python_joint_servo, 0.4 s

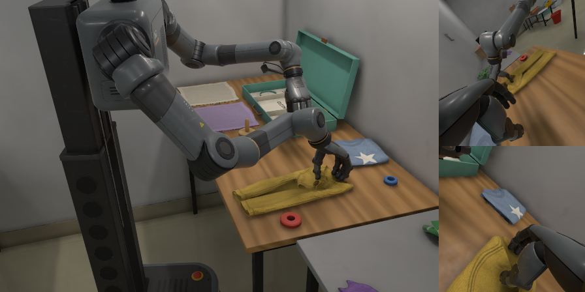R joints 34 22 -56 82 20 -59 42, 595 -18 27, -9 -4 -99, 94 33 -10, 46, tips 17 16 123, 26 77 125, 6 78 125, -15 77 121. L joints 19 46 -23 107 76 -74 -44, 522 182 126, 0 0 -100, -23 97 0, 44, tips 17 -17 123, 26 -77 125, 6 -77 125, -15 -77 121. Torso joints 720. Base. Camera 298 -1072 725, -2 88 -48, 100 0 -5
right.servo_j([0.601, 0.386, -0.971, 1.425, 0.356, -1.037, 0.726])
right.gripper.move(0.046)
right.move_thumb(0.017, 0.016, 0.123)
right.move_index(0.026, 0.077, 0.125)
right.move_middle(0.006, 0.078, 0.125)
right.move_ring(-0.015, 0.077, 0.121)
left.servo_j([0.327, 0.802, -0.401, 1.863, 1.325, -1.286, -0.761])
left.gripper.move(0.044)
left.move_thumb(0.017, -0.017, 0.123)
left.move_index(0.026, -0.077, 0.125)
left.move_middle(0.006, -0.077, 0.125)
left.move_ring(-0.015, -0.077, 0.121)
torso.move(0.720)
base.move(0.000, 0.000, 0.000)

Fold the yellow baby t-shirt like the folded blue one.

right.servo_j([0.627, 0.368, -0.970, 1.387, 0.384, -1.047, 0.710])
right.gripper.move(0.045)
right.move_index(0.026, 0.078, 0.124)
left.move_thumb(0.017, -0.017, 0.124)
left.move_ring(-0.015, -0.077, 0.120)
